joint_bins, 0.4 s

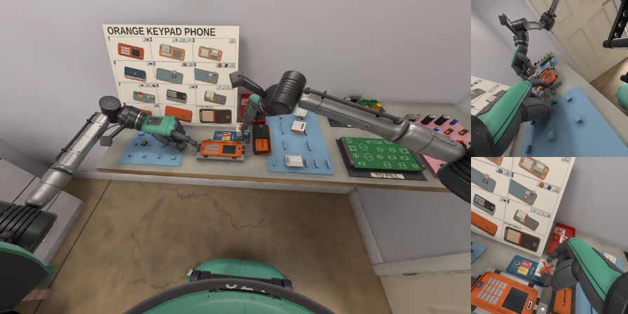R joints 76 34 -77 105 45 -64 82, 541 19 60, -2 38 -92, 100 -2 -2, 13, tips 15 27 124, 15 67 126, 6 44 70, -10 41 62, -21 40 56. L joints 33 42 -19 80 107 -86 -83, 484 218 -7, 1 -42 -91, 1 91 -42, 0, tips 33 -78 95, 29 -113 120, 6 -40 64, -9 -38 59, -22 -38 55. Torso joints 241. Base. Head 5 46. Camera 133 7 430, 59 6 -80, 8 -100 -1

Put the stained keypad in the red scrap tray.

136 105 129 56 154 155 82 0 128 128 128 128 128 128 128 128 128 128 128 128 128 128 128 128 129 129 127 129 126 127 0 128 128 128 127 130 128 128 128 128 128 128 128 128 128 128 128 128 128 128 128 128
